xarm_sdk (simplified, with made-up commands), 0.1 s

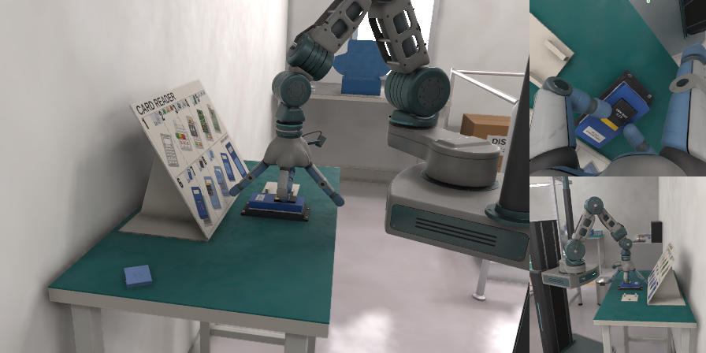R 401 138 28, 0 -1 -100, -39 92 -1, 31, tips 0 -25 127, 123 0 139, 0 25 128, -123 0 139. Base. Camera -94 1029 429, 50 -81 -32, -84 -54 3
arm.set_servo_cartesian([400.9, 138.0, 28.0, -179.6, 0.1, -157.3])
arm.set_gripper_position(164)
arm.move_thumb(0.0, -24.7, 127.4)
arm.move_index(122.7, 0.0, 139.4)
arm.move_middle(0.0, 25.2, 127.9)
arm.move_ring(-122.7, 0.0, 139.4)
base.move(0.0, 0.0, 0.0)

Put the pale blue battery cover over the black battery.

arm.set_servo_cartesian([401.0, 138.0, 29.9, -179.6, 0.1, -157.3])
arm.set_gripper_position(165)
arm.move_thumb(0.0, -23.9, 127.5)
arm.move_index(124.1, 0.0, 138.8)
arm.move_middle(0.0, 25.6, 127.8)
arm.move_ring(-123.9, 0.0, 138.1)
